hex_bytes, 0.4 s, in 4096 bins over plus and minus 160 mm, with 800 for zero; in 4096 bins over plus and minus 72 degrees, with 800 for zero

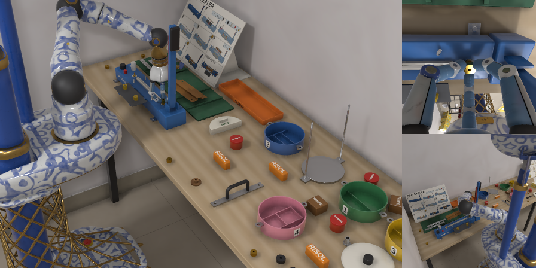R -150 1172 1891, 3 100 -4, 4 -4 -100, 14, tips 0 -14 146, 14 8 146, -13 8 146. Base. Camera 1245, 0 58 82, 100 0 0

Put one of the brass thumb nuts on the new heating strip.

8047FD7FF7FD7FCC32FF5800800800800800800800800800800800800
